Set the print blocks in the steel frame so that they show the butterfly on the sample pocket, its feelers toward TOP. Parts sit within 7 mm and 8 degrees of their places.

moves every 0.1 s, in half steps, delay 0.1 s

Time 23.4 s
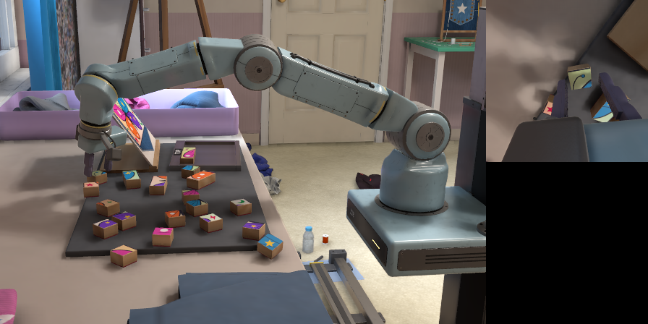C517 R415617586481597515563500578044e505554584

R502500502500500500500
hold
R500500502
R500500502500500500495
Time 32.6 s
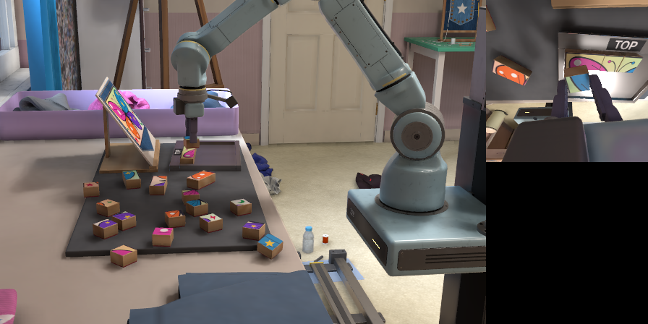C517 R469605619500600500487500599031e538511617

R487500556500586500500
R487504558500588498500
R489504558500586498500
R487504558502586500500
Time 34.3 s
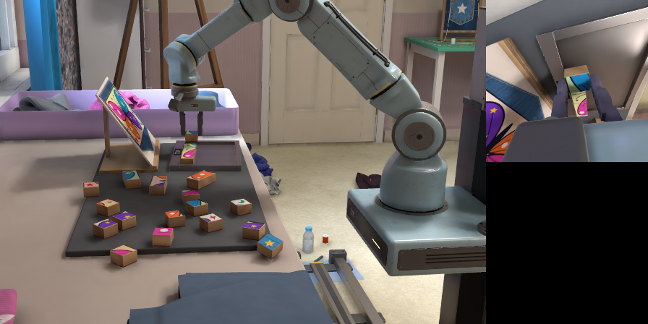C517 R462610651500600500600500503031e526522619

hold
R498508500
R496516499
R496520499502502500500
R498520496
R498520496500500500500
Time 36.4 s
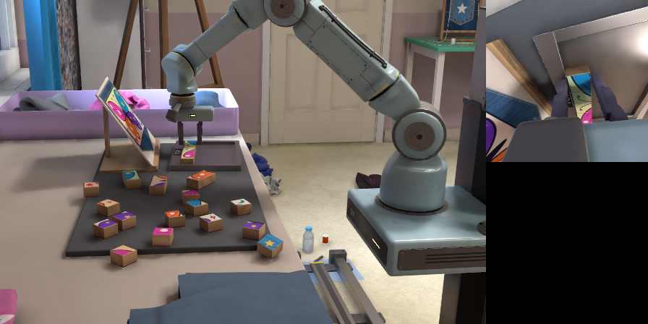C517 R460616650500600500600500502035e524524618

R499462478500484500500
R498466454500464500500
R497476426500442500500
R496484402500426500500
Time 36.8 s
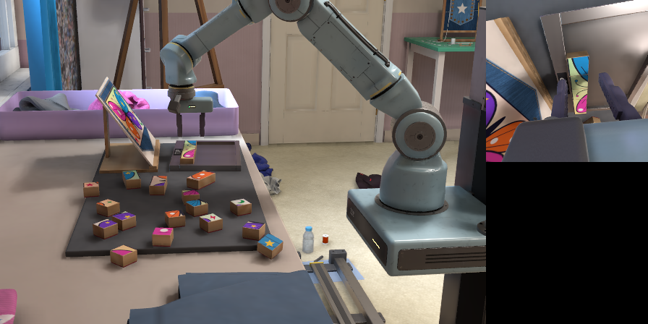C517 R460609644500600500598500520044e527520615

R494490384500412500500
R493492380500408500500
R493496380500406498500e505494477
R493496376500404500500
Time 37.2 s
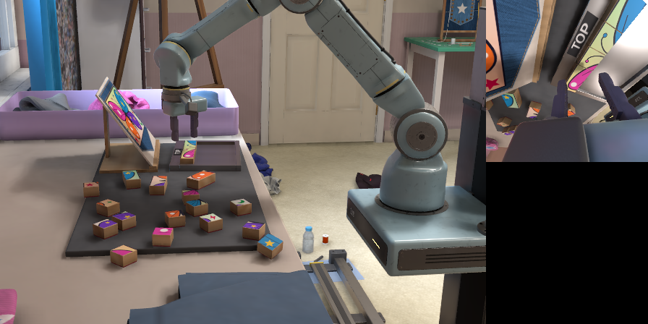C517 R459607619500600500565500576044e530517609

R493498378500406500500
R494500374500406500500
R493502378500406500500
R493502378500406500500
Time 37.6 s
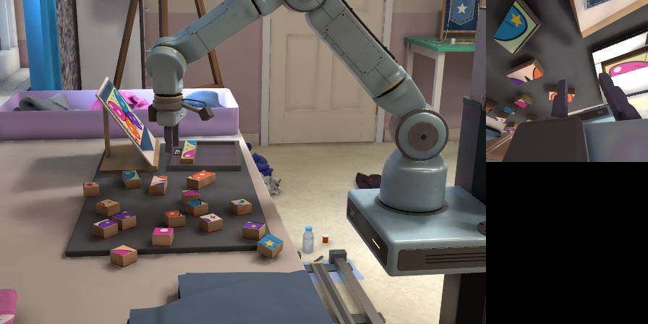C517 R457606592500600501499499600044e528518602

R493504378500406500500
R495504378500406500500
R493506376498404500500
R493506376498404500500
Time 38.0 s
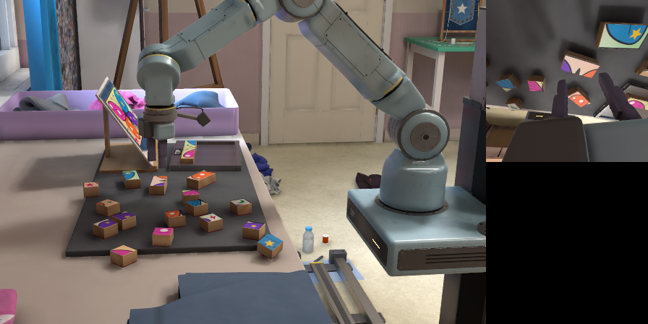C517 R456607565500600501433500574044e523524594

R493508380500406500500
R495508376500406500500
R493510378500408500500
R493510380500406500500
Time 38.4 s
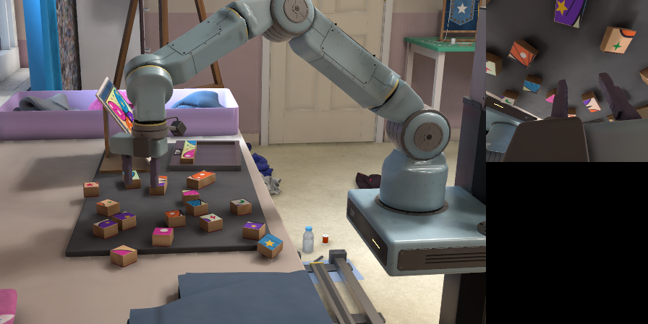C517 R454608539500600500401500512044e516534581

R493512382500408500500
R494512384498410500500
R495512394498418500500
R495512408500428502500
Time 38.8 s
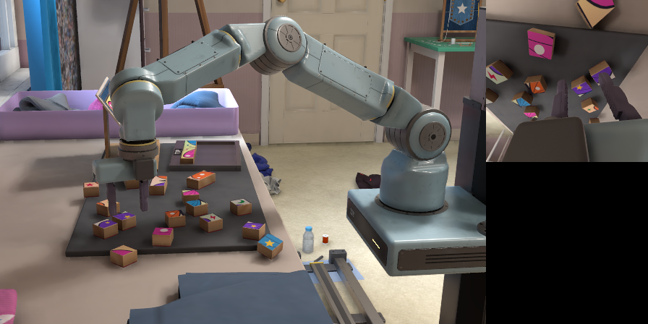C517 R453611513500600500415500447044e513550564

R496512436500448502500
R497512460500468500500
R498510484500486500500
hold
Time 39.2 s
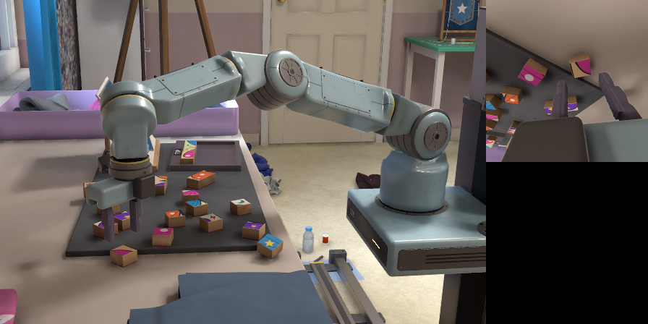C517 R452613501500600500438500422044e513560554

R500502500
hold
hold
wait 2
R498516500
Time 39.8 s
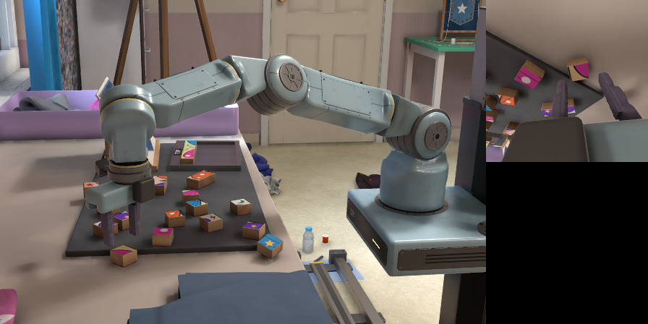C517 R452614501500600500438500421044e513560554

R498532500
R498536500
R498524500
R498514498
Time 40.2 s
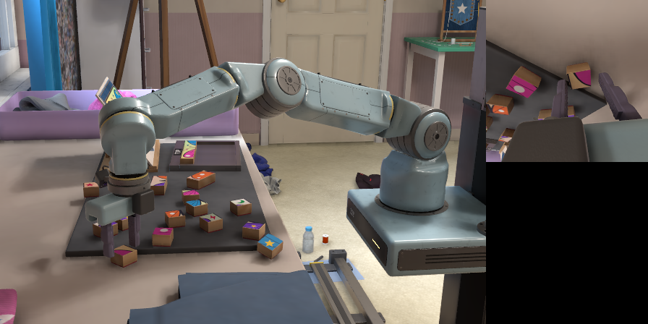C517 R451620501500600500438500422044e512562554

R500506498500500500485
R500502498
R498500498
hold
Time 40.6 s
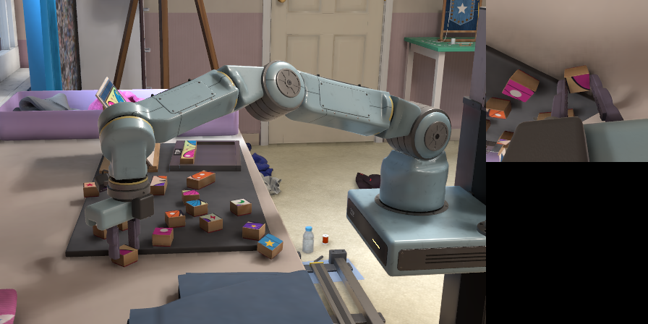C517 R451621500500600500438500422031e512563554

R500500498500500500495
R500500500
hold
R500496500
R500472500
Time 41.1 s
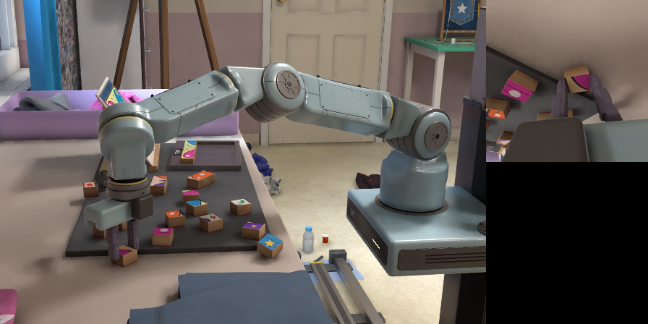C517 R451621500500600500438500422031e512563553

R500444504500502500500
R505432524500514500500
R508440545500528500500
R513458571500542500500e502416578
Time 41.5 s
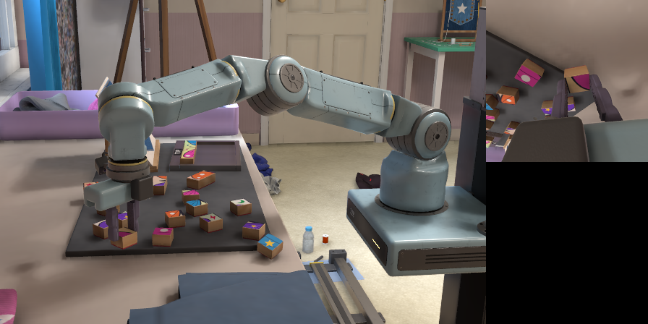C517 R452610503500600500433500426031e514554558

R516478583500550500500
R520488598500560500500
R524490614500570500500
R524490626500576500500
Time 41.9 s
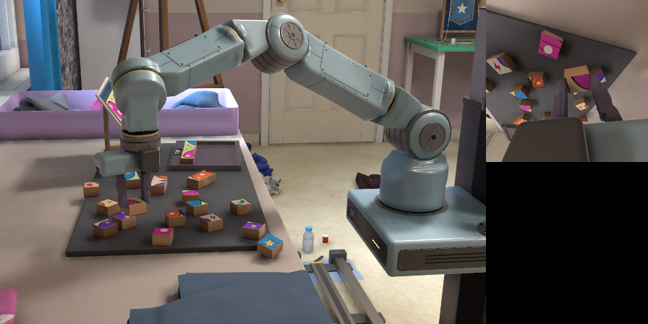C517 R456605523500600500409500459031e517535578

R526494628500578498500
R526496628500580498500
R526498630500580500500
R526500630500578500500
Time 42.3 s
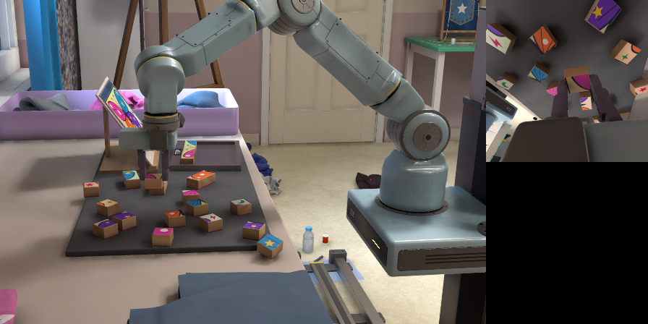C517 R461604550500600500401500517031e525521594

R526502632500580498500
R524502628500578498500
R524504630502578500500
R526506628502578500500
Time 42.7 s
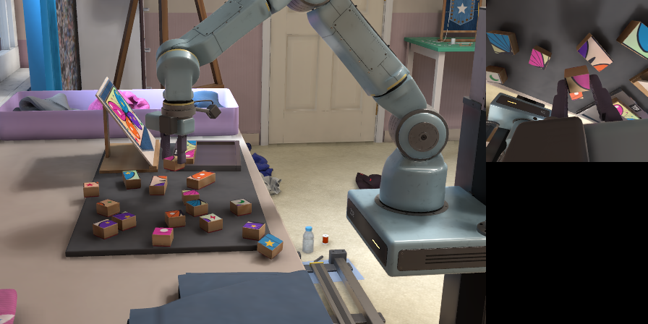C517 R467604579500600500428500569031e534513604

R526510628500578500500
R523510620500572500500
R521510606500564498500
R516512581500550498500
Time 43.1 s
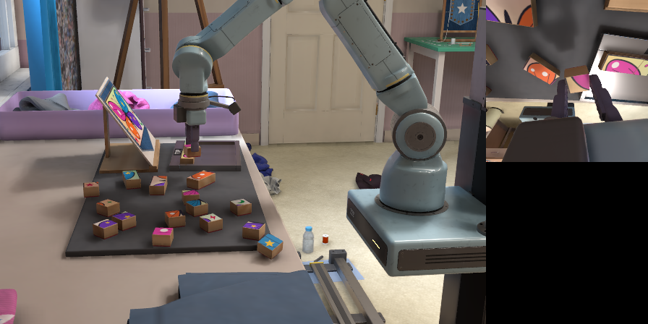C517 R472606605500600500476500597031e540510612

R511516553500532500500
R505514526502516500500
R501508510
R500504500
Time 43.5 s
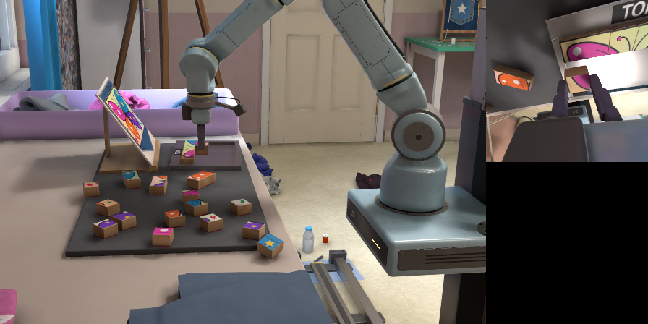C517 R474609615500600500498500600031e540510613

hold
hold
hold
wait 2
R498506500502502498500
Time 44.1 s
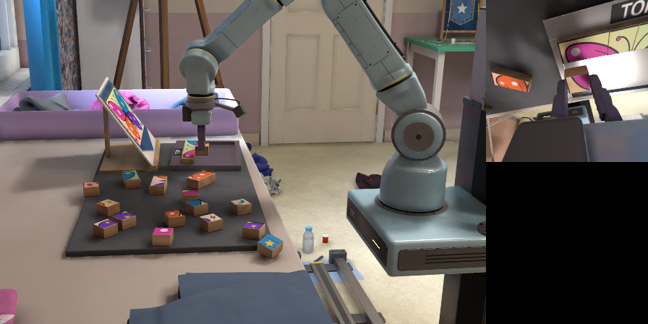C517 R474609615500600500497500600031e539510613

R498510500505504493500
R498514500
R500516500
R500520500
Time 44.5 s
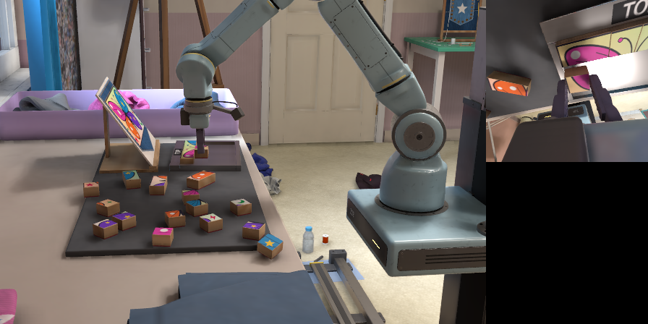C517 R474612615503600502499498600031e537512612

R498522498
R498520496
R498516496
R498510498
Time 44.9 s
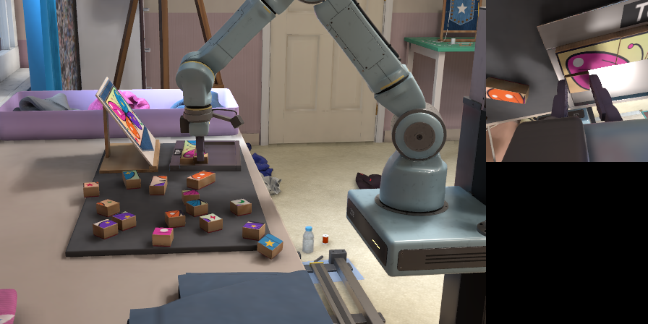C517 R474616615503600502499498600031e534514612

hold
hold
R500504498500500500510
R500504498500500500504
hold
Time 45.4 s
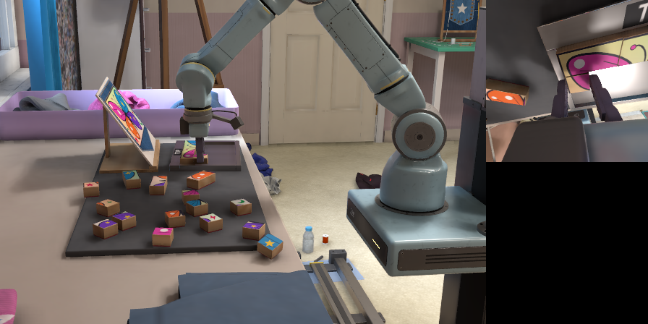C517 R474617615503600503499497600035e534514612

hold
hold
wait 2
R500484498
R500470498500500500509
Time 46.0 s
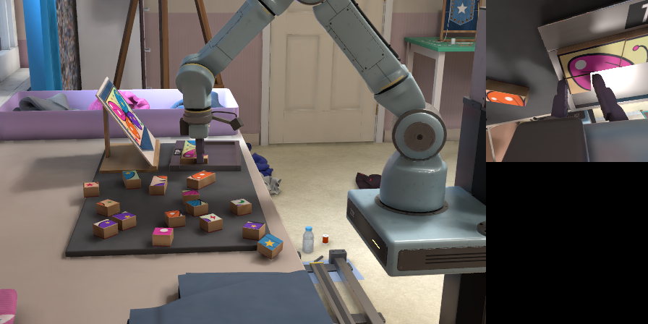C517 R474617614504600502499498600035e535513612

R500468500
R500476498
R498478480
R496476454
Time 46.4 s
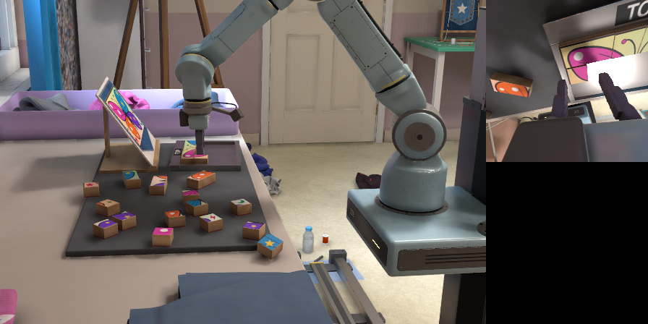C517 R473611614503600502499498600044e537511611

R493478424500502500500
R492484402e498498464
R490490388498502502500
R489494380498502502500
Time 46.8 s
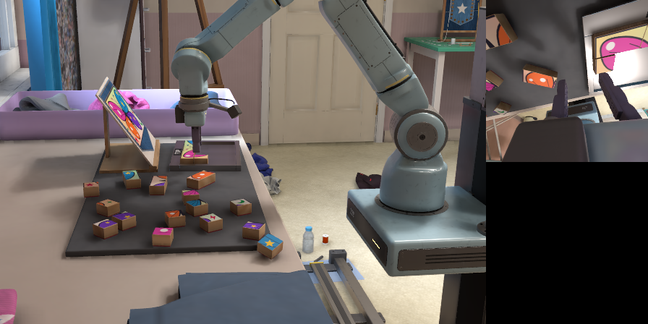C517 R472606596503600502500498600044e537510603

R489496376
R489500378498502500500
R489502378
R491504376498502502500
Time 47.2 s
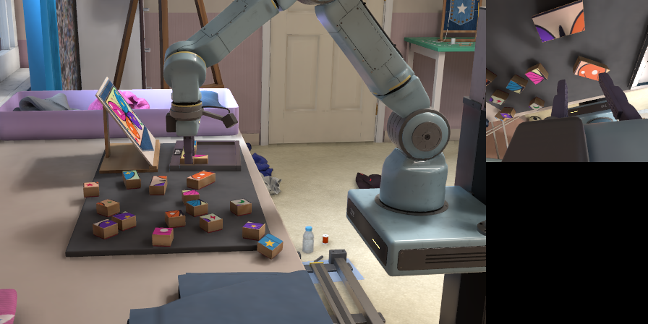C517 R469606570502600501502499600044e534514591

R491504378
R489506378500502500500
R489510376500502500500
R489512378498502502500
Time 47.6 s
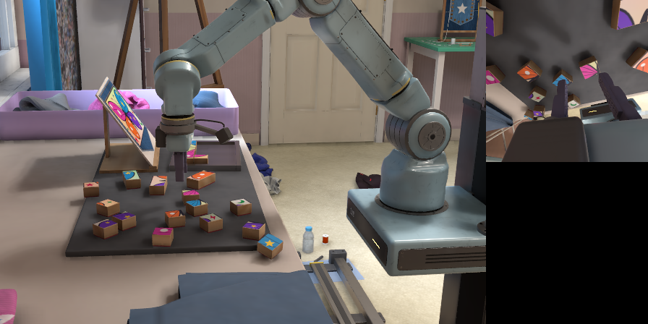C517 R467607543502600501503498600044e529521576

R489512378498502502500
R489514380498502502500
R491514394498502502500
R493514408
